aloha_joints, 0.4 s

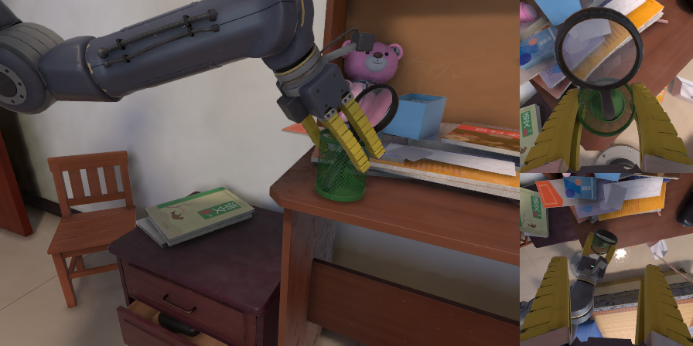R joints 93 34 -95 88 126 -105 86, 654 -196 618, 0 0 -100, 3 -100 0, 110. L joints 32 -11 -49 77 23 -89 60, 641 -180 381, 58 -19 -79, -32 -95 0, 75. Camera 218 -428 538, 63 68 -39, 74 -68 1
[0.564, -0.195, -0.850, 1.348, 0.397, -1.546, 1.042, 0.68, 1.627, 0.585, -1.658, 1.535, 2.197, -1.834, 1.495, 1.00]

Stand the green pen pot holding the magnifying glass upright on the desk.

[0.562, -0.193, -0.854, 1.340, 0.392, -1.533, 1.040, 0.63, 1.626, 0.585, -1.658, 1.534, 2.197, -1.834, 1.494, 1.00]
